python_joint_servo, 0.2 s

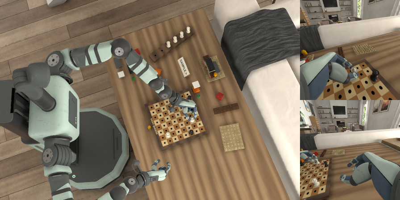R joints 119 82 53 124 23 14 -21, 509 -242 159, 26 72 -65, 94 -34 1, 18, tips 13 18 104, 13 61 105, 5 36 62, -8 33 55. L joints 104 10 43 76 11 14 14, 661 -17 66, 15 -66 -74, -96 -27 4, 6, tips 13 -25 104, 13 -49 106, 6 -38 53, -9 -36 46. Torso joints 588. Base. Camera 595 -526 1868, -7 32 -94, 99 -5 -9
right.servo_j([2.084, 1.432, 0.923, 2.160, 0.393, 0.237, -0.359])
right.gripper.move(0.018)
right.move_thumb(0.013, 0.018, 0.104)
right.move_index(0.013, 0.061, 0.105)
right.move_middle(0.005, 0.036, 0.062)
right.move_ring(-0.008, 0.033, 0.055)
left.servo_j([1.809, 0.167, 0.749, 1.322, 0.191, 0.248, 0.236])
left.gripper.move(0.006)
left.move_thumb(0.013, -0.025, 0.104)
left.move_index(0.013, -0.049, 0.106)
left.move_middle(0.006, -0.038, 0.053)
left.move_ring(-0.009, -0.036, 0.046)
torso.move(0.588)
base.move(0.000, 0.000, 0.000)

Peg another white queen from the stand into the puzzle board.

right.move_ring(-0.008, 0.034, 0.054)
left.servo_j([1.802, 0.164, 0.747, 1.319, 0.187, 0.252, 0.235])
left.gripper.move(0.000)
left.move_thumb(0.014, -0.036, 0.101)
left.move_index(0.016, -0.038, 0.101)
